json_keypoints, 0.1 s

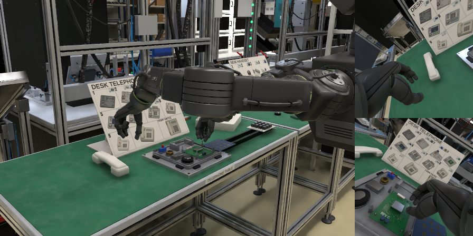R 533 66 75, 14 21 -97, 99 -1 14, 14, tips 13 27 105, 18 55 105, 3 52 105, -11 51 102, -23 53 92. L 542 400 170, -1 -2 -100, -97 -25 1, 31, tips 13 -17 104, 20 -61 105, 5 -62 105, -8 -34 56, -18 -33 50. Base. Camera -203 983 506, 66 -70 -29, -73 -69 0
{"right": {"points": [517.0, 40.7, 190.9, 516.5, 66.1, 72.4, 550.3, 65.6, 77.1], "thumb": [12.7, 26.6, 104.5], "index": [17.8, 55.0, 105.2], "middle": [3.1, 51.6, 105.3], "ring": [-10.8, 50.8, 102.3], "little": [-23.3, 52.9, 91.6]}, "left": {"points": [542.6, 403.4, 290.2, 516.7, 393.9, 170.6, 566.4, 407.1, 169.9], "thumb": [12.6, -17.4, 104.4], "index": [20.2, -61.3, 105.3], "middle": [5.5, -61.5, 105.3], "ring": [-8.5, -33.8, 55.5], "little": [-18.3, -32.6, 50.3]}, "base": [0.0, 0.0, 0.000]}

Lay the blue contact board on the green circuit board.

{"right": {"points": [512.2, -21.4, 188.4, 495.2, 6.4, 68.2, 561.0, 5.8, 77.2], "thumb": [12.7, 7.1, 104.5], "index": [17.8, 71.5, 105.2], "middle": [3.1, 70.7, 105.3], "ring": [-9.8, 67.7, 102.3], "little": [-24.7, 72.4, 92.2]}, "left": {"points": [542.6, 402.5, 290.7, 516.6, 393.2, 171.1, 566.5, 406.3, 170.3], "thumb": [12.7, -17.3, 104.4], "middle": [5.5, -61.6, 105.3], "ring": [-8.5, -33.8, 55.3], "little": [-18.2, -32.5, 50.3]}, "base": [-0.1, -0.2, 0.000]}
